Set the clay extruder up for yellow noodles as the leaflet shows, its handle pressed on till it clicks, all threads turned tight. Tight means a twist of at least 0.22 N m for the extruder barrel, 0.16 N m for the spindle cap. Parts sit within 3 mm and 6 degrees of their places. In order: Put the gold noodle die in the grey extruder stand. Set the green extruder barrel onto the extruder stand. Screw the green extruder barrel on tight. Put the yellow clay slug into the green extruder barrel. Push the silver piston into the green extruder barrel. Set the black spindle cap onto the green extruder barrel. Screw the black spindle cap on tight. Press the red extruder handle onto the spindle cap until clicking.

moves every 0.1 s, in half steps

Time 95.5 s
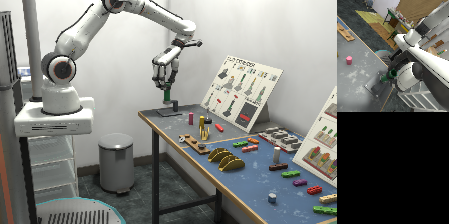C518 R499602652500600498418499443020t509546674i536588678m509587677r486557586l470557578e440504623

R504496498504558500500t521526492i495482494r500501496l500501497
R504496496504532500500
R506496492502512498500t522524492i494479492m499491496r500501496l500501497
hold
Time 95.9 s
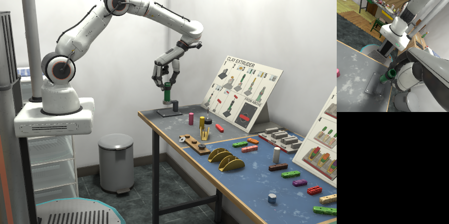C518 R499602653499600499405499467016t510548674i536589679m509583675r486558582l470558574e443506621

Rt524524492i495478492r499502498l500501498
hold
Rt526524492i495477492m500493497r499502499l500501499
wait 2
R506496488502516498500
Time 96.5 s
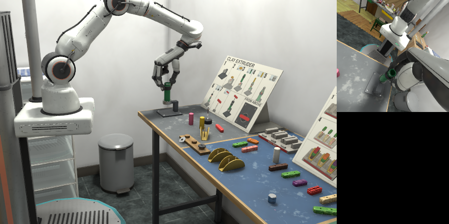C518 R498602653499600499405499467016t511548674i535590679m508581675r485561580l469560572e443506621

R506496488500528498500t525525491i495476491m500495498
R506496488500520498500
Rt513523493i497482494m500495498
hold
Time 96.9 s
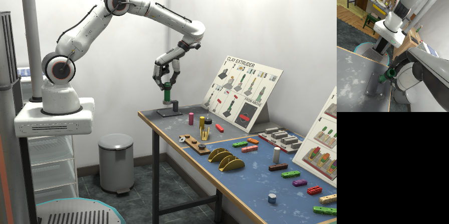C518 R498602654498600500402498479013t512549674i534589679m508577674r485561580l469560572e444506619

hold
hold
R507494486t513520494i496482494m500497499
Rt513513497i497488496m500503500r500499502l501499502
Rt511497501i498499498m501513503r500499505l501497507
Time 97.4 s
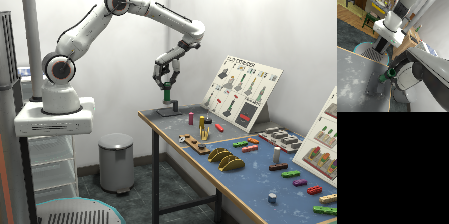C518 R499602653498600500402498480012t510550674i534590679m508578674r485560580l469559572e444506619

R506490486t509487503i499507499m501518504r500497512l502495509
R504476486t510485503i499507500m501518504l501497509
R502462490500500498500t510487502i500506500m500510502
R500454488t505494500i500503500m500504500r500500503
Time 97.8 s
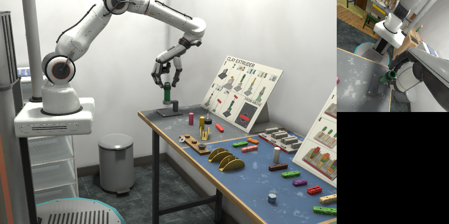C518 R500597651500600500402500480041t520535677i533598678m509598678r486557592l470555583e443504618

R501454478t502499500r500500502l500500502
R501462470t499502500i500499500
R501476470
R501490480
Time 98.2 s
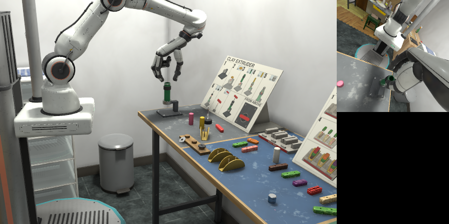C518 R500589646500600500402500480042t522535677i533598678m509598678r486557594l469555585e441501615

R498496492
R498498498
hold
hold
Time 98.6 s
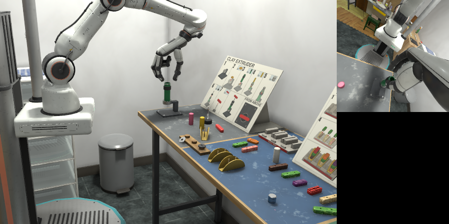C518 R500589646500600500402500480042t522535677i533598678m509598678r486557594l469555585e441501615

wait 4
Rt499499500i500503501m500499500
Rt499488502i498515503m499489495
Rt499470503i495528503m498473470
Rt501462501i491540499m499465443
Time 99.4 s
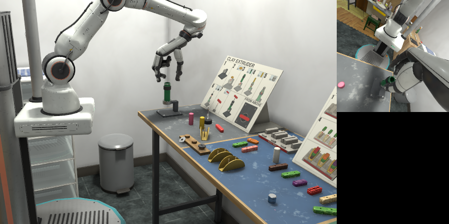C518 R500589646500600500402500480063t521514680i530620682m507576658r486557594l469555585e441501615

Rt501464497i491533496m501478440
Rt501477495i493521495m502492462
Rm501499485
Rm500500495
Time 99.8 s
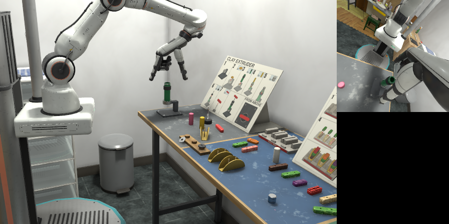C518 R500589646500600500402500480098t522485675i522648676m509561608r486557594l469555585e441501615

hold
R500486496t500510502i500494502
R500466496t500516502i500489502
R503464482508504500500t500516501i500488501
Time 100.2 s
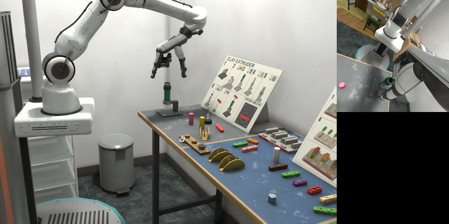C518 R501584645500600501402500480082t522497677i522639679m508562606r486557594l469555585e440501614

R508482456518510501500t499511500i499489500
R512500434526514499500t500510500i500490500
R513508428530516497500t500512500i500488500
R512510430530518495500t500512500i500489500
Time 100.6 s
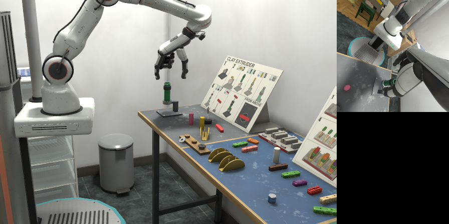C518 R504585633502598520400504492061t522511677i521625678m508562606r486557594l469555585e438496604

R512512434528520491500t500510500i500490500
R512514434526522489500t500509500i500489500
R510512436524524489500t500509500i500489500
R508514436522526491500t500509500i500489500
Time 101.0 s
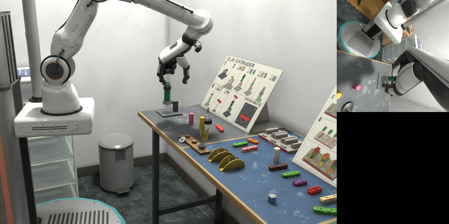C518 R508588620515591538401511511043t522522677i521611678m508562606r486557594l469555585e434492593

R506518434518528491500t500509500i500488500
R503522430516530491500t500509500i500494500
R497526428514532493500t500503500i500494500
R493530428514532497500t500504500i500496500
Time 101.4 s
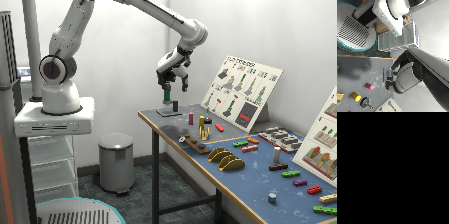C518 R509593605529585544408513536030t522531677i522602678m508562605r486557594l469555585e430490585

R493530430512532496500t500503499i500494499m500500499l501501499
R492530432510534496500t501511498i501488498m500500496r500500497l501501497
R494528434510534498500t500501500i499499500m500500501r500500501l501500500
R496528434512534498500m500500502r500500501
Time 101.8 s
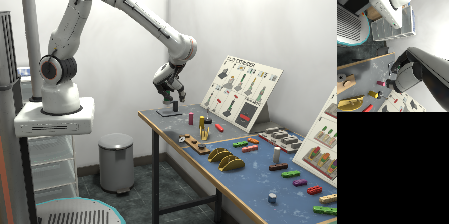C518 R509600589542580543420509560021t522537676i522596678m509561604r486557593l470555584e428490577

R496528436510534496500
R494526436510534496500
R492524434510534498500
R490526436508534498500
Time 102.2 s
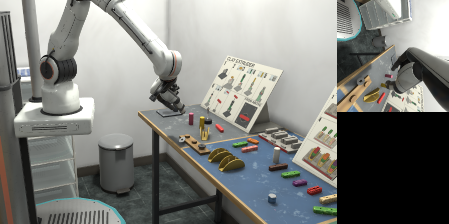C518 R509606574553576537439504579025t521534677i521599678m509561605r486557594l470555585e426491569

R490528440506532498500
R490528444506530496500
R490528450506528498500
R493532464502522498500
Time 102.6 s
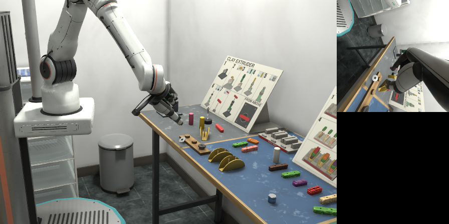C518 R508612561562573529458500591025t521534677i521599678m509561605r486557594l470555585e425493563

R501538482500512498500
R506534496
R506526502
R502516504
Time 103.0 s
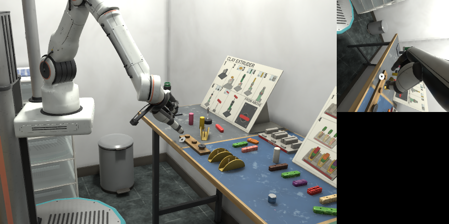C518 R509619560563573527461500592025t521534677i521599678m509561605r486557594l470555585e428496559

hold
hold
hold
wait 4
R500500502
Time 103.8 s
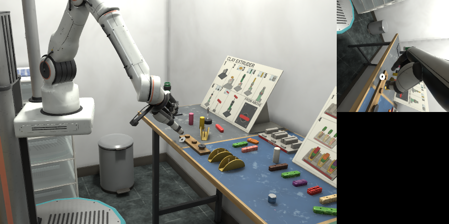C518 R509620560563573527461500592025t521534677i521599678m509561605r486557594l470555585e428496559

hold
hold
R498498502
hold
R500500502
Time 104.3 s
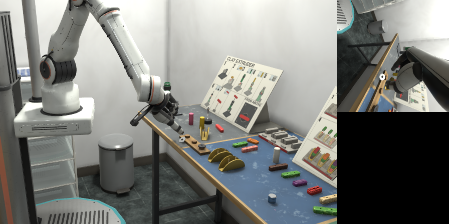C518 R509620561563573527461500592025t521534677i521599678m509561605r486557594l470555585e428496559

R504510502
R508524504500498500500
R512534504500494500500
R514538506500494500500
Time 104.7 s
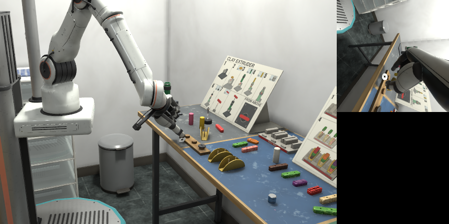C518 R511625561562573528459500591025t521534677i521599678m509561605r486557594l470555585e432499557

R516534507500496500500
R514526506
R510518506
R506512506
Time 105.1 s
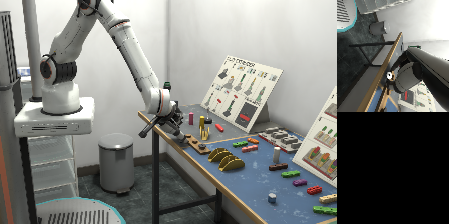C518 R514631563562573529457500590025t520534676i521599678m509561606r486557594l470555585e437503555

hold
hold
Rt504499501
hold
Rt505498501
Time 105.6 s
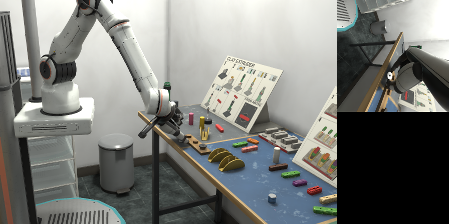C518 R514631563562573528458501591025t519534677i521599678m509561606r486557594l470555585e437503556

hold
Rt505498500
Rt506498500
R502504502
R496494500
R492484498500498504500t506498501
R494470498498502510500t500500501
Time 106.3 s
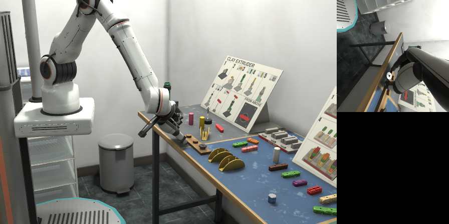C518 R514630563562573529457501590027t525532677i521599678m509561606r486557594l470555585e436502556

R498464502493504518500t497501500
R504468504491504522500t496501500
R508476504491504520500
R506482504493504516500
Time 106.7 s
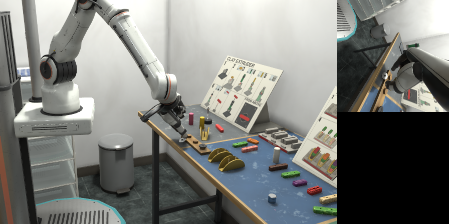C518 R514624563551583522460500592026t522533677i521599678m509561606r486557594l470555585e434498561

R504486502496502512500
R500492502498500506500
hold
hold
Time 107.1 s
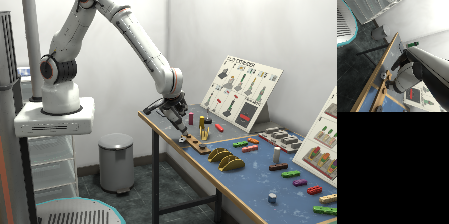C518 R514622563547586520461500592026t521533677i521599678m509561606r486557594l470555585e434498562

hold
Rt500499500i500503500
Rt500489502i499515502
Rt499472502i499529502
Rt500461500i500541499
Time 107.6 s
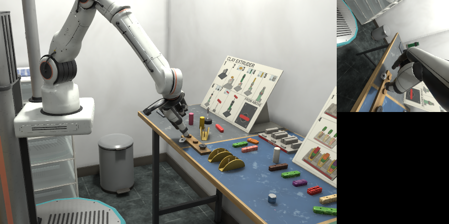C518 R514622563547586520461500592037t521527678i521609680m509562606r486557594l470555585e434498562

R500498500t501468498i501529497
Rt501477496i501519496
hold
hold
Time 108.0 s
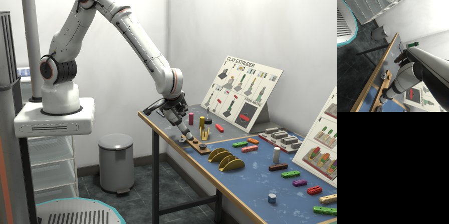C518 R514622563547586520461500592097t522486676i521647677m509562606r486557594l470555585e434498562

hold
hold
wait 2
Rt500508502i500491502
Rt500514502i500485502
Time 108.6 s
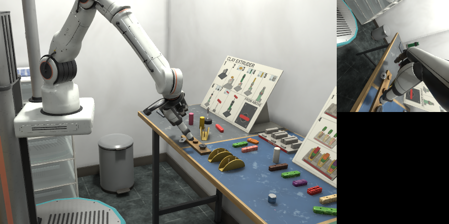C518 R514622563547586520461500592097t522485675i521646677m509562606r486557594l470555585e434498562

Rt500516501i500484501
Rt500511500i500488500
Rt500509500i500489500
Rt500511500i500488500
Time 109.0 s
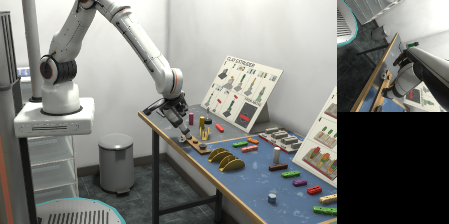C518 R514622563547586520461500592067t522504677i522625678m509562606r486557594l470555585e434498562

Rt500512500i500489500
Rt500510499i500489496
Rt500509499i500488488
Rt500509496i501488482
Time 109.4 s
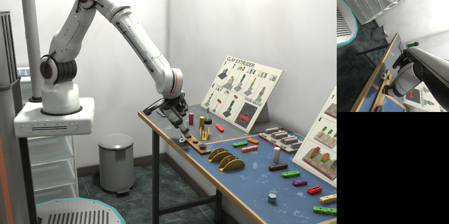C518 R514622563547586520461500592045t522518676i522607670m509562606r486557594l470555585e434498562

Rt500510490i502489483
Rt501510483i502490490
Ri501497497
Rt500504490i500497500
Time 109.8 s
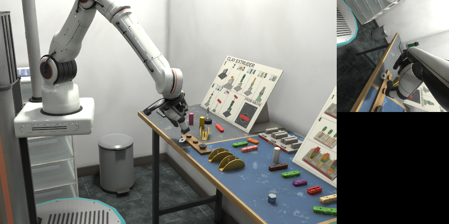C518 R514622563547586520461500592029t523530659i524598657m509562606r486557594l470555585e434498562

Rt500504494i500498500
Rt500504496
Rt501503498
Rt501503500
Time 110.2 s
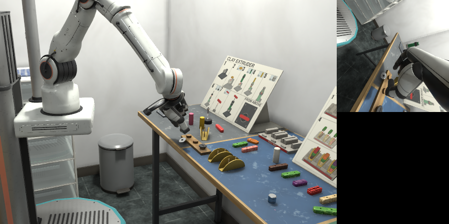C518 R514622563547586520461500592023t523534655i524596657m509561606r486557594l470555585e434498562

Rt501504500
Rt500503499i500498499m500500499r500500499l500500499
Rt500504498i501495498m500500496r500500496l500501497
Rt500501500i500500499m500501500r500499500l500501500
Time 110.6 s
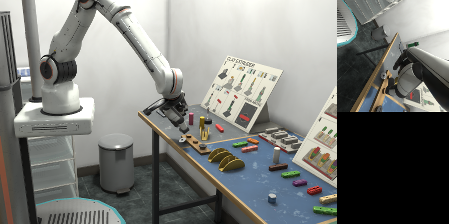C518 R514622563547586520461500592018t524538654i524593655m509561603r486557592l470556583e434498562

Ri500501501r500500501l500500501
Rm500500503
Rm500500501
R498502500
R500514502500500502500
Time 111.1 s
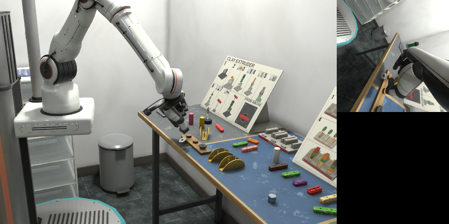C518 R514623563547586520461500592019t524538655i524595657m509562605r486557593l469555584e434498562

R504526504
R506534504
R506536504498500500500
R508532504
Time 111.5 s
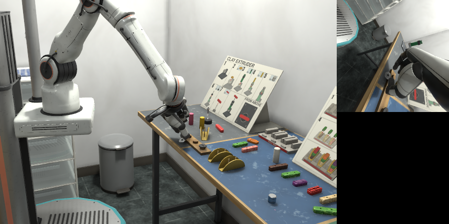C518 R516630563546587520461500592020t524538655i524595657m509562605r486557593l469555584e439502561

R508526504
R506518504500500500500
R504510504
R502504502
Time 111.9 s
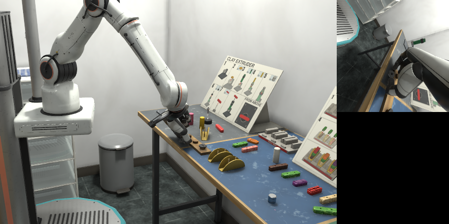C518 R518635564545587519461500592020t524538655i524595657m509562605r486557593l469555584e442504560

hold
hold
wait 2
R496498500
hold
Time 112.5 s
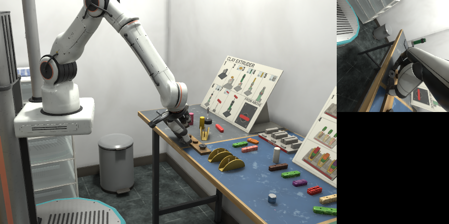C518 R518635564545587519461500592020t524538655i524595657m509562605r486557593l469555584e442504560

R496498500
hold
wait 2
Rt501505500i501494500
hold
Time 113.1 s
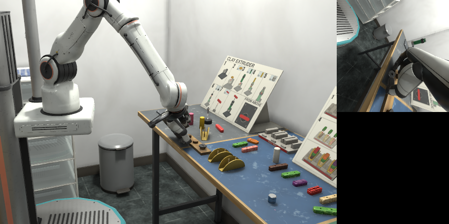C518 R517635564545587519461500592016t524540655i525593657m509562605r486557593l469555584e441504560

Ri500494499
Rt500502500i500494499
Ri500495500
Rt500502500i501495500
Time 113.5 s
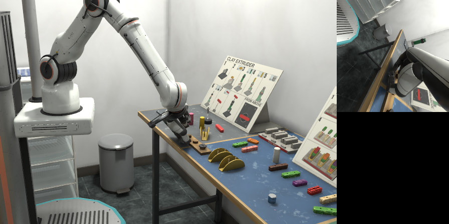C518 R517635564545587519461500592010t525543655i525587657m509562605r486557593l469555584e441504560

Rt500498500i500499500
Rt500501499i500498498m500500499r500500499l501500499
Rt500503499i500497498m500500495r500500496l501501496
Rt500505499i501495499
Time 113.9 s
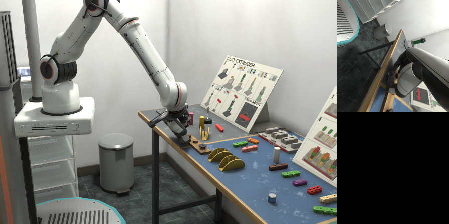C518 R517635564545587519461500592010t524543655i525586656m509562602r486557591l470556582e441504560

Ri501495499m500500495r500500496l501501496
Rm500500496r500500496l501501497
Rm500500496r500501496l501501497
Rm500500496r500501496l500501497
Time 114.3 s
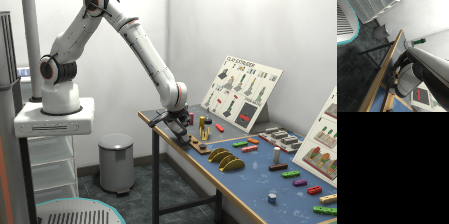C518 R517635564545587519461500592010t524543655i525586657m509562597r486557587l470557578e441504560

Rm500500496r500501496l500501497
R498498500
R498494500m500501497r500501497l500501498
R498490500
